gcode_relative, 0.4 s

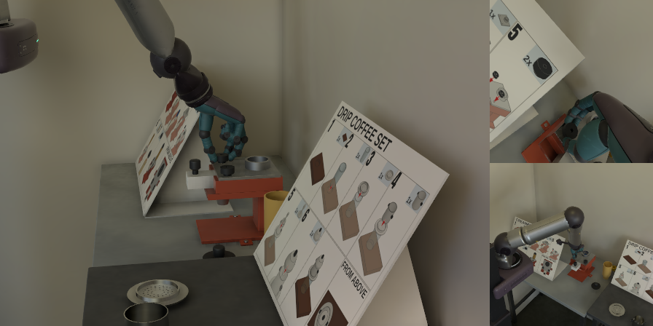R 530 -60 108, -2 1 -100, 89 45 -1, 20, tips 11 28 123, 23 62 124, 6 64 124, -10 42 57, -22 42 51. Base. Camera 476 -1519 509, 7 96 -28, 100 -7 -1

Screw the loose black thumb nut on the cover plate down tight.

G91 G1 X0.5 Y-0.5 Z1.2 A0.0 B0.0 C-36.2 S4.7
M100 (thumb) -2.0 -0.4 -0.3
M100 (index) 0.7 0.0 -0.1
M100 (base) -0.1 0.2 0.1
